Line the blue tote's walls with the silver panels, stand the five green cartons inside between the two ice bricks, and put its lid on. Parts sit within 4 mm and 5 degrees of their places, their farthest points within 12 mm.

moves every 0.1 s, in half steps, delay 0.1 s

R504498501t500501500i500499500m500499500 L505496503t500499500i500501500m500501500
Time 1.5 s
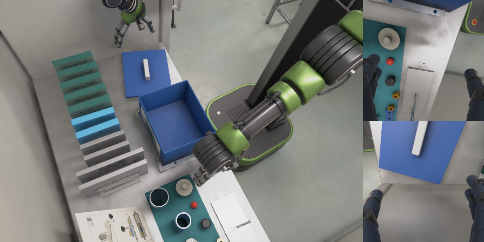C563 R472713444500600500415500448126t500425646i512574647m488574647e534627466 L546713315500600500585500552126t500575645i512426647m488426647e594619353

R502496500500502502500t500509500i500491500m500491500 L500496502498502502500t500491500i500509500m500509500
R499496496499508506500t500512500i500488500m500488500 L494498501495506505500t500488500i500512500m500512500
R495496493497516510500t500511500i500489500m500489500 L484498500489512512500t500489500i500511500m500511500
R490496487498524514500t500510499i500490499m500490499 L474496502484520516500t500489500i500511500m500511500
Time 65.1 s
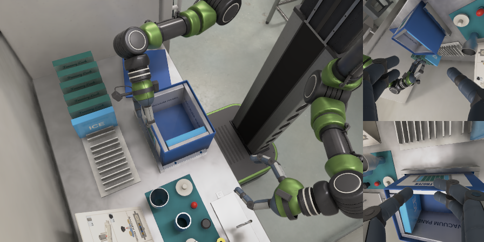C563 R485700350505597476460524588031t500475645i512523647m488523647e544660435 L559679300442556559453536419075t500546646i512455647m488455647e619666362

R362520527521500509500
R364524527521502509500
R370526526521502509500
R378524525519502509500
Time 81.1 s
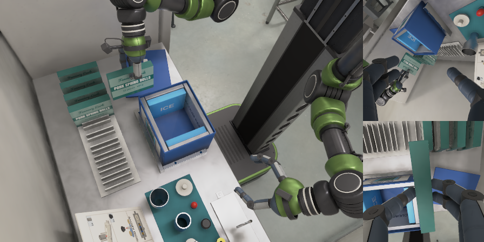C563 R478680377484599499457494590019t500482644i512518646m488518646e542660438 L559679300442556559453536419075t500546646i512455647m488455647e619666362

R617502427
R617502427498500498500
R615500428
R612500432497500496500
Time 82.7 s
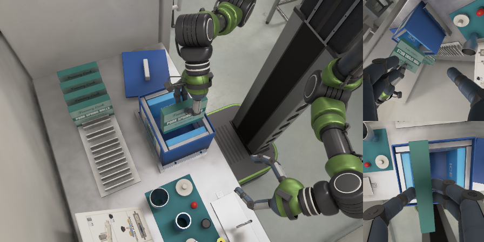C563 R517681352486599496457497590019t500482644i512518646m488518646e558663437 L559679300442556559453536419075t500546646i512455647m488455647e619666362

R501498504
hold
hold
R501512504498500498500
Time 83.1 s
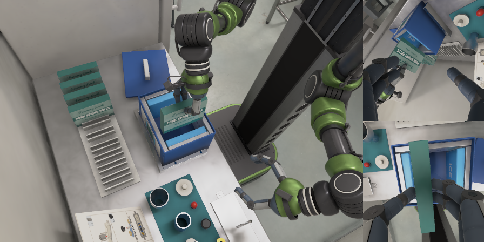C563 R517681352486599496457497590019t500482644i512518646m488518646e558663437 L559679300442556559453536419075t500546646i512455647m488455647e619666362

R501532504496500499500
R499558506492500497500
R499578506487498496500
R497594510483498492500
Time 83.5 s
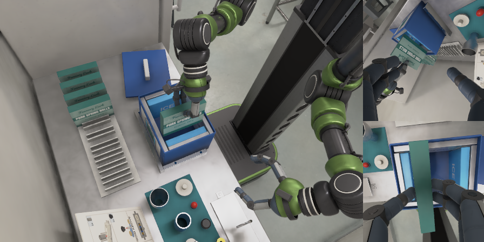C563 R517687352487599494457500590019t500482644i512518646m488518646e559664439 L559679300442556559453536419075t500546646i512455647m488455647e619666362

R496602515476500489500
R494602517474500489500
R496596517476500489500
R501576506483500494500
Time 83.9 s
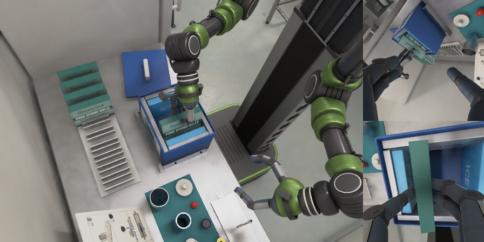C563 R516705354493598481457514589019t500482644i512518646m488518646e563666447 L559679300442556559453536419075t500546646i512455647m488455647e619666362

R504554497t500512496m500489496
R505530493
R503516495
R502508500
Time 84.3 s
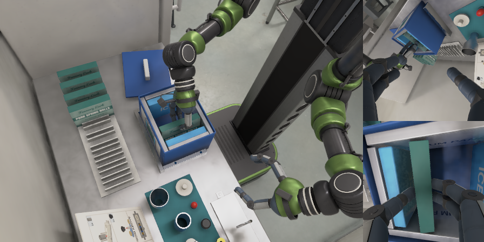C563 R516713354495597476457520588019t500482645i512518646m488518646e565666450 L559679300442556559453536419075t500546646i512455647m488455647e619666362

R502504502t500509497i500492497m500492497
Rt500503499i500497499m500497499
Rt500499500i500501500m500501500
R500500502500500498500t500498500i500502500m500503500
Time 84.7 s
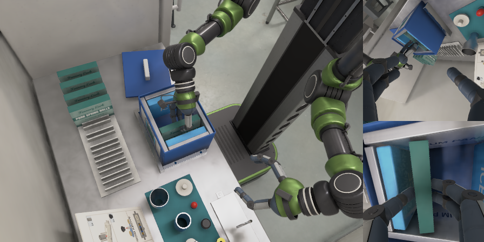C563 R516715353495597476457520588020t500480645i512518646m488518646e565666450 L559679300442556559453536419075t500546646i512455647m488455647e619666362

R500500502t500498500i500503500m500503500
hold
hold
Rt500499500i500501500m500501500
